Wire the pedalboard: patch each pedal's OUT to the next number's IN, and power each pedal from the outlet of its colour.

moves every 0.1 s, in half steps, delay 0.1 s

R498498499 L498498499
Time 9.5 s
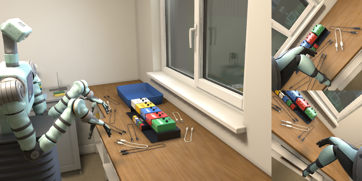C517 R448665593500600500598500521080t513490603i520589604m505590605e375665559 L438664673500600500402500479081t513510603i520411604m505410605e357663661

hold
R497496500 L497496500i501500500
Lm501500500
Li502500500m502500500
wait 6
Ri501500500
Rm501500500
Ri502500500m502500500
hold
hold
hold
hold
hold
Le500502530
L500496500e499504577
Le500498608
Le504488619
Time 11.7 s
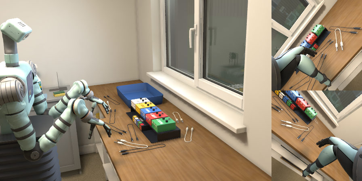C517 R448665592500600500598500521080t513490603i520589604m505590605e375665559 L439664672500600501402500479081t513510603i520411604m505410605e357663675

Le507476622
Le513462621
Le520448619
Le525434612
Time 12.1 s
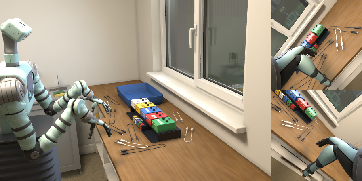C517 R448665593500600500598500521080t513490603i520589604m505590605e374665559 L439664673500600501402500479081t513510603i520411604m505410605e360655701

Le528422605
L500496497e534412594
Le538404582
R499490504500494500500t500504501i500493501m500496500e512500497 L498486499t500496501i500507501m500504500e535410562
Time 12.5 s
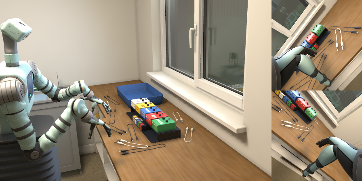C517 R448665593500600500598500521080t513490603i520589604m505590605e374665559 L439664673500600501402500479081t513510603i520411604m505410605e365642717

R503470520500482500500t500509501i500487501m500490500e537494491 L497460500t500491501i500513501m500510500e528438536
R505450536501468498500t500511501i500486501m500488500e565486492 L498432499t500489501i500514501m500512500e525458517
R505430552500456500500t500513500i500489500m500488500e588476494 L500408497t500487500i500512500m500512500e531454512
R505418562500446500500t500511500i500489500m500488500e608462497 L498394499t500489500i500511500m500512500
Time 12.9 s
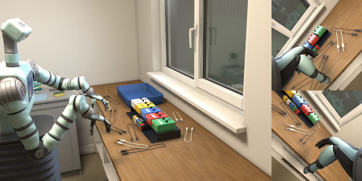C517 R449660597500600500594500534069t513497605i520577606m505581605e382664557 L438657673500600500402500479070t513503605i520423606m505419605e371628726

R507412566502442501500t500512500i500489500m500488500e617446492 L498392499t500488500i500511500m500512500
R507412566502444501500t500513500i500489500m500488500e623430481 L498402499500500500500t500487500i500511500m500512500
R506414565503444500500t500512500i500488500m500488500e620414476 L498422496t500488500i500512500m500512500
R504422556502450501500t500511500i500494500m500488500e595422495 L497448498t500489500i500506500m500512500
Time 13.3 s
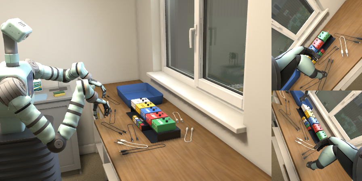C517 R451642612500600499572500569042t513511605i520565606m505567605e407652556 L438635673500600500402500479042t513489605i520436606m505433605e379614729

R503438542502462501500t500508500i500494500m500495500e559442515 L498474499t500492500i500505500m500505500
R501458528503474500500t500503500m500495500e531466519 Lt500497500m500504500
R499478514m500498499e511486511 Li500502499
Rt501513496i499492498m500491497e501498506 L497498498t501487496i499508498m500509497
